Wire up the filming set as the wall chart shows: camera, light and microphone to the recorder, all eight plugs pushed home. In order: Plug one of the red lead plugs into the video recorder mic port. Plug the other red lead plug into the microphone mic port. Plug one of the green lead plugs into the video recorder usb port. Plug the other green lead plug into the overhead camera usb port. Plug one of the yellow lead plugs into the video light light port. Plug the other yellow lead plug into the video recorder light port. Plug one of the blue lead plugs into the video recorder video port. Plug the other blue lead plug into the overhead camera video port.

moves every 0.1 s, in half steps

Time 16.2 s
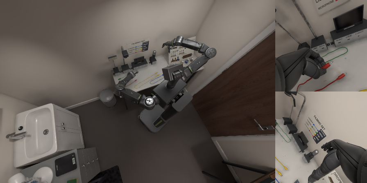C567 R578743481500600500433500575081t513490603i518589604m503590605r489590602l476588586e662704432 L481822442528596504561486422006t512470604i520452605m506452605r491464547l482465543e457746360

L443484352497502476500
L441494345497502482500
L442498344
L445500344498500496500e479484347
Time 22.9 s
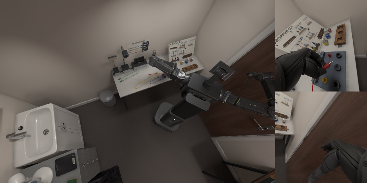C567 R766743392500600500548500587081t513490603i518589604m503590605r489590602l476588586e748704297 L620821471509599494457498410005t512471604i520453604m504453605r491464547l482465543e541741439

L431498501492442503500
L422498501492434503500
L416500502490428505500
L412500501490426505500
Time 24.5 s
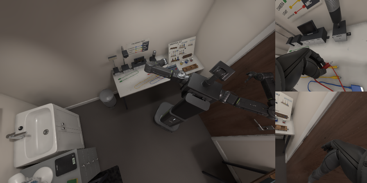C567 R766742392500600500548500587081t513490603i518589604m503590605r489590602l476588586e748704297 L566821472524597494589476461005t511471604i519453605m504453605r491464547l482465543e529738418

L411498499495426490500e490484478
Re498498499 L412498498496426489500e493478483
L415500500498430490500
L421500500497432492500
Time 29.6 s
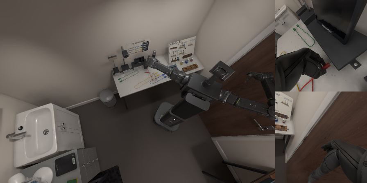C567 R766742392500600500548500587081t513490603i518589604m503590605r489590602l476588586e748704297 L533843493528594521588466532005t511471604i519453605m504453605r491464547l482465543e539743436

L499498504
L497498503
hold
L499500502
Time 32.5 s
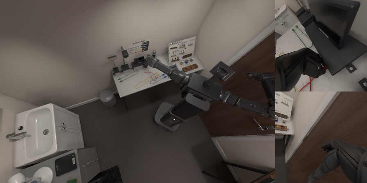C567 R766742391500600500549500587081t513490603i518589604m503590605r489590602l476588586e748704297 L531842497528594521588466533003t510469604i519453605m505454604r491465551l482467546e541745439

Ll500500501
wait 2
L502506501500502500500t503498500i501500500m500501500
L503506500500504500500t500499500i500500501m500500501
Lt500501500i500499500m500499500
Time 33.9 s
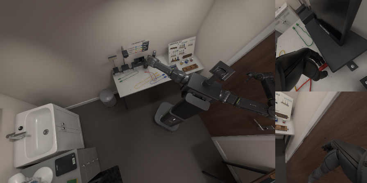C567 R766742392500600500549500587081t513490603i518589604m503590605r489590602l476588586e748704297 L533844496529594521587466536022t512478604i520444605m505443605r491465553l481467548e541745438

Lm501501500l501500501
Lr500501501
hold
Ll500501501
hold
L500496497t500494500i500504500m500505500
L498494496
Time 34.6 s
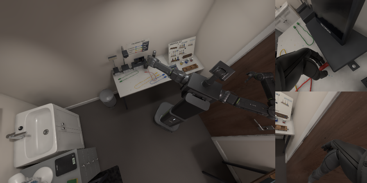C567 R766742392500600500548500587081t513490603i518589604m503590605r489590602l476588586e748704297 L533844495528594521586466537021t513477605i520444605m506444605r492466555l482468550e541745438

L500492494499500502500t500494500i500504500m500505500
Lt500495500i500504500m500505500
Lt500495500i500504500m500505500
Lt500500499i500504501m499500500
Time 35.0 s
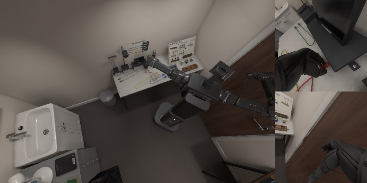C567 R766742392500600500549500587081t513490603i518589604m503590605r489590602l476588586e748704297 L533843495528594520587466537009t513472605i520450605m506450606r492466555l482468550e540745438

Lt500496499i499500500m499502499
Lt501486495i499504498m499506497r500500499l500499499
Lt502477491i498509496m500511495r500500497l501500498
Lt503472487i498513495m499514493l501500498
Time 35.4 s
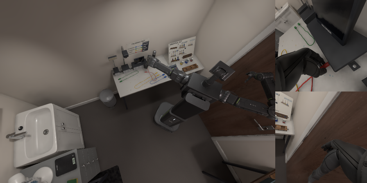C567 R766742392500600500549500587081t513490603i518589604m503590605r489590602l476588586e748704297 L533843495528594520587466537007t513470604i520451605m505450605r492466554l482467549e540744438

Ll501500498
Lt503474488i498512495r500500498l501500498
Lr500500498l501500498
Lt502482493i498509497m502509496r500500498l500500498
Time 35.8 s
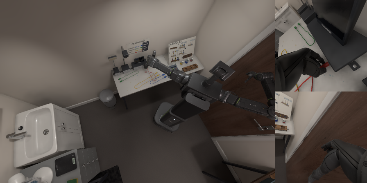C567 R766742392500600500549500587081t513490603i518589604m503590605r489590602l476588586e748704297 L533843495528594520587466537005t513469604i520451605m503452605r492466551l483467547e540744438

Lt502480492i498510496m502510495r500500498l500500498
L499498502t502479491r500500498l500500498
Li498511495m500511494r500499498l500499498
L499498504501498498500t501478490
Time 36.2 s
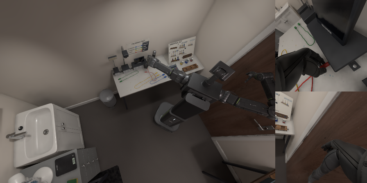C567 R766742392500600500548500587081t513490603i518589604m503590605r489590602l476588586e748704297 L533843495528594520587466537005t513469604i520451605m505451606r492466549l482467544e541745438

L498498506t502475488i498512495m499513493r500499499
L498498506t503472486i498514494m499514492r500499499l500499499
L496498507t504470484i498515493m499516491
L498500509502498501500
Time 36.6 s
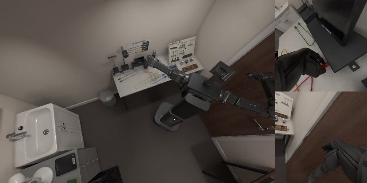C567 R766742392500600500548500587081t513490603i518589604m503590605r489590602l476588586e748704297 L533843495528594520586466538004t511468604i520451605m505451605r492465548l482466543e541745438

L496498510t505471485r499499499l500499500
L495498512503498500500t506471485m496514492
L497496513503498500500
L497496513
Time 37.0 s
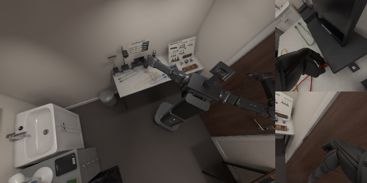C567 R766742392500600500548500587081t513490603i518589604m503590605r489590602l476588586e748704297 L532844495528594521586466539003t509467604i521452604m507452605r491464547l482465543e541745439

L495496515503498500500
Lt509472485m497515491
Lt508471485i496513495m497515492
hold
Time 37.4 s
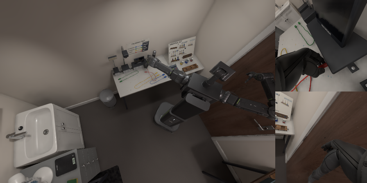C567 R766742391500600500548500587081t513490603i518589604m503590605r489590602l476588586e748704297 L532844496527594522585466540002t508467603i521451605m505452605r491464547l482465543e542746439

hold
Li497515493m499515491
hold
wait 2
L496496507503498500500t511472485i499516493m500516491
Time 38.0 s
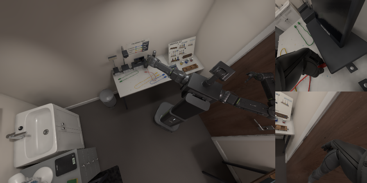C567 R766742392500600500549500587081t513490603i518589604m503590605r489590602l476588586e748704297 L532844497527594522585466540001t506465603i517450605m504452605r491464547l482465543e542746439

L495496509503494500500t511472484i499517492
L495496509504492501500m500516490
L494496510504492501500i501518492
L494496510506492500500
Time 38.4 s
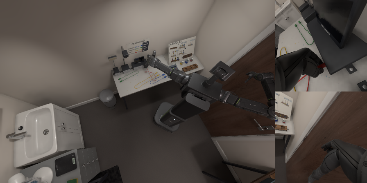C567 R766742392500600500549500587081t513490603i518589604m503590605r489590602l476588586e748704297 L532844497526593524584465542000t505464602i515451604m504453605r491464547l482465543e542746440

L494496510506492500500t512472484i502516493m500515491
hold
L494494510
hold
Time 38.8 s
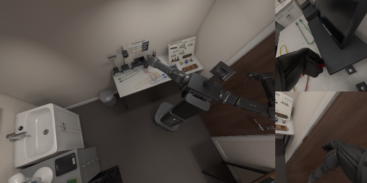C567 R766743392500600500549500587081t513490603i518589604m503590605r489590602l476588586e748704297 L533844498526593527582464545000t504463601i518451605m505453605r491464547l482465543e542746440

hold
hold
L496496502t506486494i500508497m500508496
L501496496t500501500i500501500m500501500
L502496494i500499500m500499500
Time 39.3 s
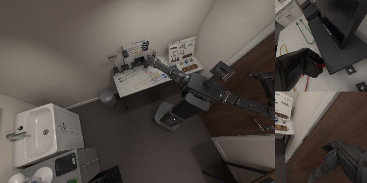C567 R766742392500600500549500587081t513490603i518589604m503590605r489590602l476588586e748704297 L533844497525593527582464545001t504464602i518450605m505452605r491464547l482465543e542746440

Lt500501500i499499500m499499500
L500496494498502499500t500501500i499498500m500498499
L499494492496506499500t500502500i500498500m500498499
L499492489496508499500t504510502i501493500m500493500r500501503l500502502
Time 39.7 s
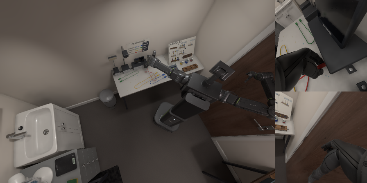C567 R766742392500600500549500587081t513490603i518589604m503590605r489590602l476588586e748704297 L533844497526593526583464544006t504467602i518447605m505449605r491464547l481465543e541745439

L498492487494508500500t508512502i502494500m500493500l500501502
L499492489493508499500t508510502i502497500m500494500r500501506l501502505
L498494490493508499500t505504501i501501500m500499500r500501504l501500503
Lr500500503l500500502
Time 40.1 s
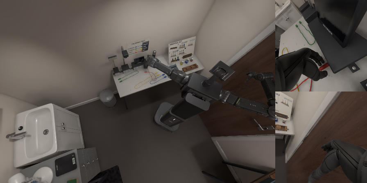C567 R766742392500600500548500587081t513490603i518589604m503590605r489590602l476588586e748704297 L533843495528594522584465541022t512478604i520443605m505443605r491466552l482467547e541745438

Lr500500502l500500501
Ll500500501
Ll500500501
Lr500500501l500500501
hold
Lt500496500i501504500m500505500r500501501l501501501
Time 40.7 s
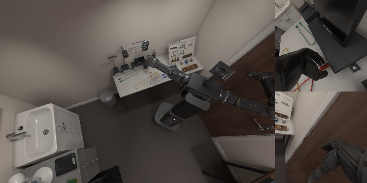C567 R766742392500600500548500587081t513490603i518589604m503590605r489590602l476588586e748704297 L532843495528594520585466541021t512477604i519444605m505444605r491466555l481467549e541745438

hold
L500498497498502499500t500496500i500505500m500505500
Lt500496500i500505500m500505500
Lt500496500i500505500m500505500
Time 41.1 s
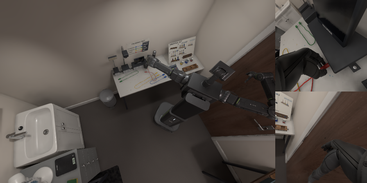C567 R766742392500600500548500587081t513490603i518589604m503590605r489590602l476588586e748704297 L532843495529594520585466540010t512473604i520450605m505450606r491466555l482467550e541745438

L501498498500500500500t500498500i500505500m501500500
Lt500499500i500502500m500501499
Lt501486495i498506497m500507496r500500499
Lt503474488i497512494m499514493r500500497l500500498
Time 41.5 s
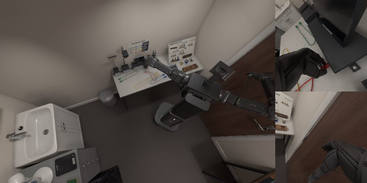C567 R766742392500600500548500587081t513490603i518589604m503590605r489590602l476588586e748704297 L533843495528594520585466540007t512471604i520452605m506451605r491466555l482468550e541745438

Lt505466482i496516492m499517491l501500498
hold
Lt505469483i499517492r500500498l501499498
Lr500500498
Lr500500498l500500498
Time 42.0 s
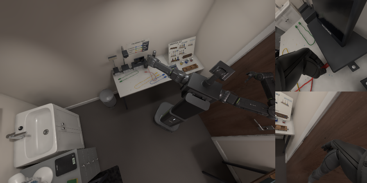C567 R766742392500600500549500587081t513490603i518589604m503590605r489590602l476588586e748704297 L533843495529594520585466540005t512470604i514452604m503452605r491466552l483467546e541745438

Lt505469483r500500498l500500498
L497500497
L497500497500498500500t504469483r500499498l500499498
L497500500
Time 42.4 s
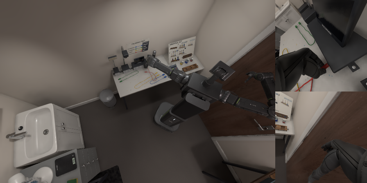C567 R766742392500600500549500587081t513490603i518589604m503590605r489590602l476588586e748704297 L533843495528594520585466540005t511470604i514452604m503452605r492466549l482466544e541745438

L497500503500496500500
L497500503i502517492r500499498l500499499
L496500505500496500500
L496500507i500516492r500499499
